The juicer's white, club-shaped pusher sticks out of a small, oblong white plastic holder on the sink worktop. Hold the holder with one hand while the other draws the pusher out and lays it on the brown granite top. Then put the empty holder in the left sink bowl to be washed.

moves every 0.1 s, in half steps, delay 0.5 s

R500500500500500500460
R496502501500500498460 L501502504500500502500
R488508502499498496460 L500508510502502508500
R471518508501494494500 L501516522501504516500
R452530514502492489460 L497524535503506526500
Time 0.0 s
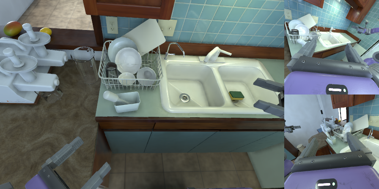C555 R601593321409507542542504591094e652549232 L477598272562507578578482440094e495567183

R437538519501490484460 L497530546505508532500
R429542521500488482471 L498534547505508536500
R426546519500488482500 L498536547505508536500
R426546519500488482500 L498534549506508538500
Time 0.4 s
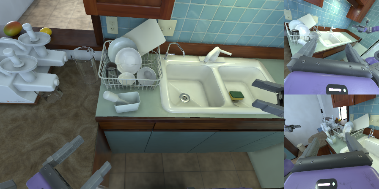C555 R598594321409509540540503591071e652549234 L478600274563510577578488438094e494567184

R427546521500488480500 L498534549506508538500
R427546521500488480500 L496534550505508536500
R427546521500488482500 L496536548505506536500
R429546521500488482500 L496534548505506536500
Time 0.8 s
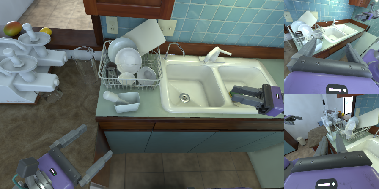C555 R585602325408519533534499594028e651550242 L477606283563521574575506434094e490567189

R428546519500488482500 L496534548503508536500
R429546521500488482500 L496534550504508538500
R427546521500488482500 L494532550506508538500
R429546521502488481500 L496532548505508536500
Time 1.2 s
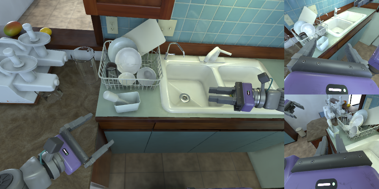C555 R567613330409534524523494597028e645553257 L476614295559537572565531430094e485566198

R429546521502488481500 L494532548505508536500
R429544521500488480500 L494534548505508536500
R429544521500488480500 L494534550506508538500
R429546521500488482500 L494532550506508538500
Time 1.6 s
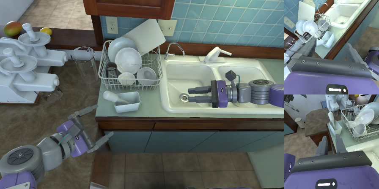C555 R553622334412545516514492599028e638556267 L476621304553548570551547428094e483566204

R429546521500488482500 L496532548505506536500
R429546521500488482500 L496532548505506536500
R430546519502488481500 L496534548505508536500
R432550518502488481500 L494534548505508536500
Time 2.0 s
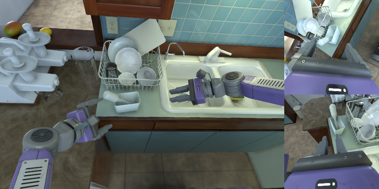C555 R536633339419559507501490599028e621563279 L474629316542559569529563428094e480567213

R436550515501488484500 L495534546505508536500
R443550510501490484500 L497534544505506536500
R458538507501492487500 L499528535504506530500
R474524503500494492500 L501518524502504520500
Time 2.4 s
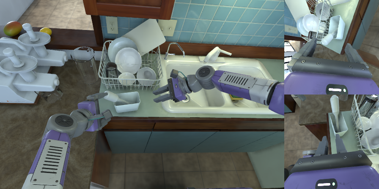C555 R521643343428569500491490599028e602573286 L473636327529566569507571430094e478567221

R488512500 L500510512500502510500
R496506499 L501504504501500504500
L500500500
R500500500
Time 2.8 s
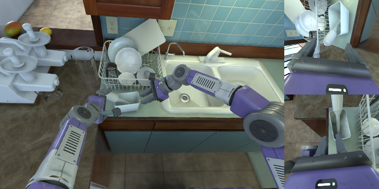C555 R510653345436577496482491598028e590584289 L473642335517569570487572432094e477568227

hold
R498502500 L500502502500502502500
R494506501 L501506504501504504500
R486516501 L502512512502510510500
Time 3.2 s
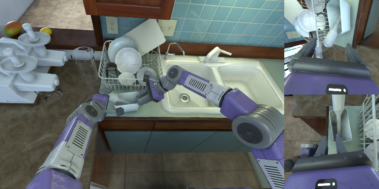C555 R507655345438579494480491598028e585590289 L472644338513569571481572433094e477568231

R478526501 L504518520504518518500
R471534500 L503524526504522522500
R469538498500502500500 L504526528505524523500
R469538498 L506526527505524523500
R471534498 L506526527503522524500
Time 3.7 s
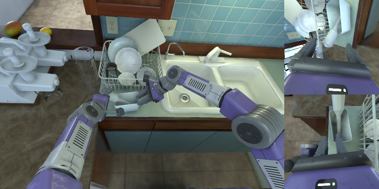C555 R506656345438578494480491598028e584591290 L473645338513569571478572434094e477569232

R475530499 L506526527502518520500
R482526500 L506526527503512514500
R485518499 L503522522501506506500
R490510500 L503514516
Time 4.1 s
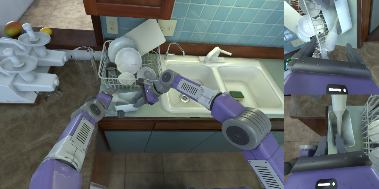C555 R500664345438579495481492598028e580599290 L474650344514569571456568442094e473574238

R496506499 L502508508
hold
hold
R500498500500500500472 L500500500500500500460
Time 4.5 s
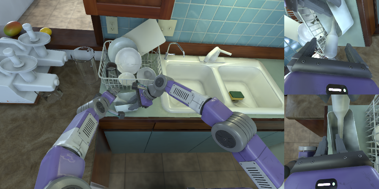C555 R496670345438579495481492598028e576606290 L475656350514570571441563449094e472578244

L500500500500500500460
L500500500500500500460
hold
L500500500500500500460
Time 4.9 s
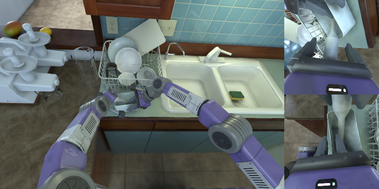C555 R495671345438579495481491598028e576607290 L475657351514570570441563449094e472579245

L500500500500500500461
hold
hold
hold
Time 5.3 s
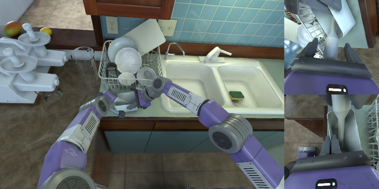C555 R495671345438579495481491598007e576607290 L475657351514570570441563449071e472579245

hold
hold
hold
L498494498
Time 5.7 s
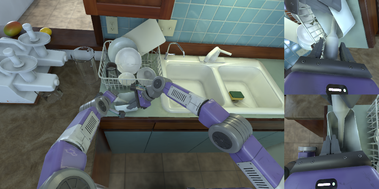C555 R495671345438579495481491598006e576607290 L475657351514570570441563449045e472579245

L493486497
L485472497
L477456497
L466440495
L462430494
L460424492
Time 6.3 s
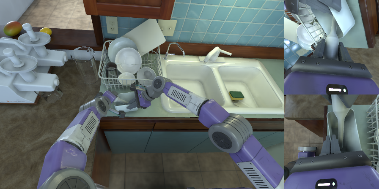C555 R495671345438579495481491598006e576607290 L475656351514570570441563449044e472578244

L460424492
L460428492
L464434493
L473450496
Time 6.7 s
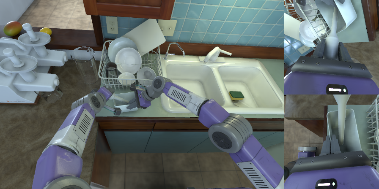C555 R495671345438579495481491598006e576607290 L469646350514570570441563449044e473576240

L483468497
L492486500
hold
hold
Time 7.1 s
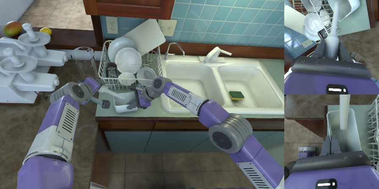C555 R495671345438579495481491598006e576607290 L460630348514570570441563449044e474573237

L500500500
hold
L497502496502498498500
L492504491501494496500
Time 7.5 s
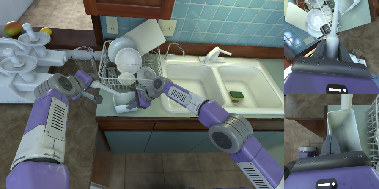C555 R495671344438579495481491598006e576607290 L457624348514570570441563449043e474573237

L482512483500488490500
L474518473499480484500
L464524465499474478500
L461526459499470476500
L461528459499470476500
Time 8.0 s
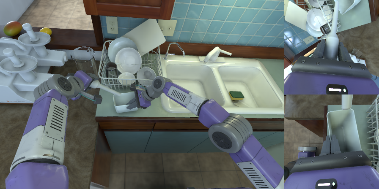C555 R495671345438579495481491598006e576607290 L456625347513569571443564448043e474573236

L463528459499470478500
L461530461499470476500
L461532461499470476500
L461532461499470476500
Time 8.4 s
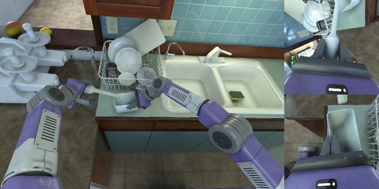C555 R495671345438579495481491598006e576607290 L450629340511568573463571440043e473573230

L463534461499470476500
L463534461499470476500
L463536461499470476500
L464536463499470476500
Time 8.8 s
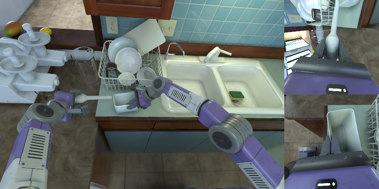C555 R495671345438579495481491598006e576607290 L441636331506567574491575434043e472574225

L464538465499470476500
L466540464497470476500
L466542466499470476500
L467544468499470476500
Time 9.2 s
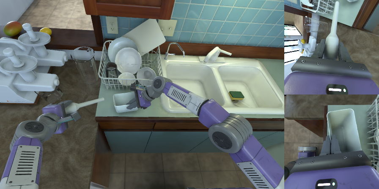C555 R495671345438579495481491598006e576607290 L433643323501566575519573435043e470576221

L469546468499470478500
L471546469499470478500
L473550471499468476500
L474552475499468476500
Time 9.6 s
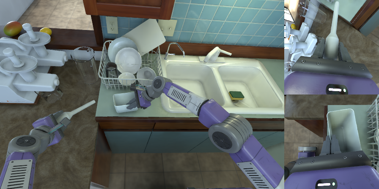C555 R495671345438579495481491598006e576607290 L427651316497567574543568440043e469578219

L477554478499470476500
L480556482499470476500
L484560483499470476500
L489560486499470476500
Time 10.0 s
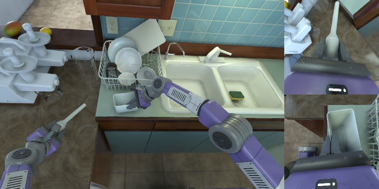C555 R495671344438579495481491598006e576607290 L420662309492568573569556455043e466583217

L490562490499470476500
L490562492497470478500
L492562493497470478500
L494562493499470476500
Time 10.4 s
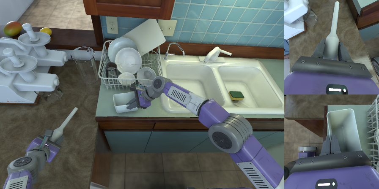C555 R495671345438579495481491598006e576607290 L415674304489570570587541472043e463589218

L492562491499470476500
L492562491499470476500e488540511
L492560493499470478500e489540508
L495556495500474480500e489542508
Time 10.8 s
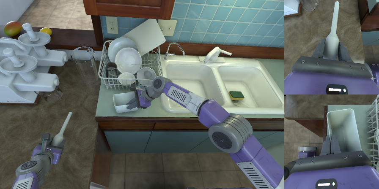C555 R495671345438579495481491598006e576607290 L413686303486573567596527490043e460594220

L497552496499482486500e491540508
L500544498498490492500
L500530498
L498514498500498500500
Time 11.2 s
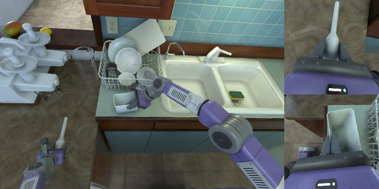C555 R495671345438579495481491598006e576607290 L412701301485576563599507514043e457605224

hold
hold
L500500500500500500519
hold
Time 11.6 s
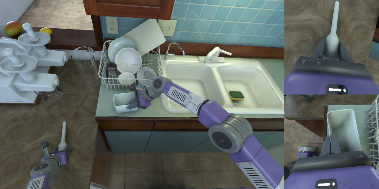C555 R495671345438579495481491598006e576607290 L411710300485578561597500523043e456612225

hold
hold
hold
hold
L502498500500500500531
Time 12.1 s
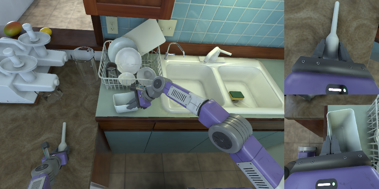C555 R495671345438579495481491598006e576607290 L411711300485578561597500524043e455612225

L502490498
L502476491
R500492500 L505452483
R502482500 L505430476
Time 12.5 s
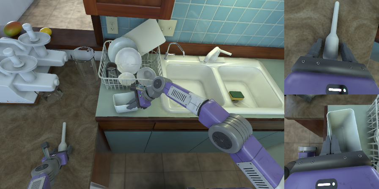C555 R495671345438579495481491598006e576607290 L411711300485578561597500524062e455612225

R510462500 L506416472
R518450500 L506414470e524430468
R529446500 L508414470
R537452500 L506422472
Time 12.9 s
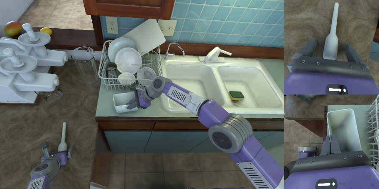C555 R495671345438579495481492598006e576607290 L412707299485578561597500524093e456607223

R533464501 L506440480
R523480501 L503460487e515476483
R508492500 L501482494e505492487
Le501500496
